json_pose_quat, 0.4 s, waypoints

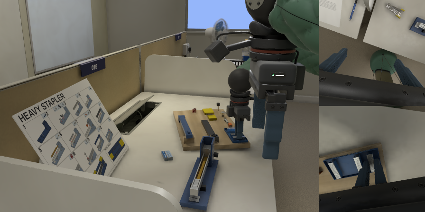R 560 -266 49, -4 0 -100, -21 98 1, 12. L 589 371 310, 0 0 -100, 0 -100 0, 110. Camera 678 847 500, 16 -94 -30, -99 -16 0
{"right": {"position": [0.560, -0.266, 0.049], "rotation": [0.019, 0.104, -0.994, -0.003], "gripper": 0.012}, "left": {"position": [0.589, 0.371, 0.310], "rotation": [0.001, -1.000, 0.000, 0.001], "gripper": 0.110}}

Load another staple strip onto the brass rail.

{"right": {"position": [0.572, -0.235, 0.092], "rotation": [0.012, 0.165, -0.986, 0.005], "gripper": 0.008}, "left": {"position": [0.588, 0.371, 0.310]}}
